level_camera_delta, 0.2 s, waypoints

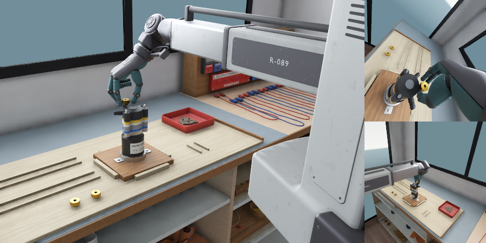R -154 373 1062, 1 100 2, -93 2 -37, 28, tips 15 26 122, 24 69 123, 6 69 123, -8 30 75, -18 31 67. Base. Camera 572, 1 38 92, 100 -3 0

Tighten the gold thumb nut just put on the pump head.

R499499500498438500501t500500500i500500500m500500500r500501503l500501502 B500500500
